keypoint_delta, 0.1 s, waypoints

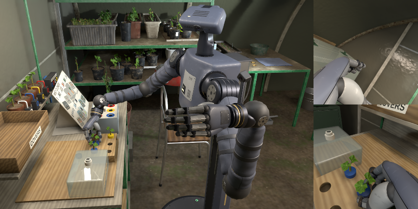R -316 763 1143, 33 86 -39, -76 0 -65, 15, tips 15 26 124, 16 68 125, 6 44 71, -10 40 63, -21 39 57. L 47 298 577, -96 13 23, 27 36 89, 96, tips 15 12 123, 21 -106 124, 4 -106 125, -13 -107 122, -28 -104 102. Base. Camera 828, 0 43 90, 100 0 0

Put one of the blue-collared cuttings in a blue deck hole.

R500490500489500491511500509t501510498i501490498m500500495r500500495l500501496 L501500500 B500500500
